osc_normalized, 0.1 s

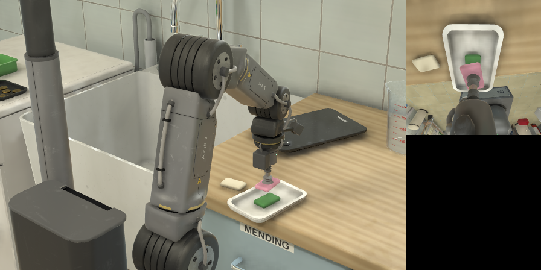R 435 69 55, 0 0 -100, 10 -99 0, 0. Camera -656 -692 789, 68 60 -42, 65 -76 -2

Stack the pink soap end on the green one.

[-0.001, 0.000, -0.037, 0.000, 0.000, -0.096, 1.00]
